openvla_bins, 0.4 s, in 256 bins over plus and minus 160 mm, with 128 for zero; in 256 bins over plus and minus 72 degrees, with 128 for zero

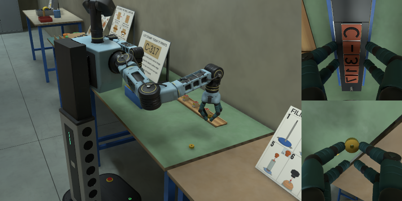R 275 77 1443, 0 90 43, 94 14 -31, 21, tips 19 -18 131, 19 19 131, -19 11 129, -19 -12 129. L -83 -81 1905, 0 91 42, -89 19 -41, 44, tips 19 30 131, 19 -31 131, -19 -30 131, -19 30 131. Base. Camera 826, 0 -91 -42

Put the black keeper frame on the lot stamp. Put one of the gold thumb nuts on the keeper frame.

128 128 128 128 128 128 12 128 130 127 128 123 126 128 123 126 128 132 127 128 128 128 128 128 128 98 128 141 131 128 108 134 128 108 133 128 147 133 128 128 128
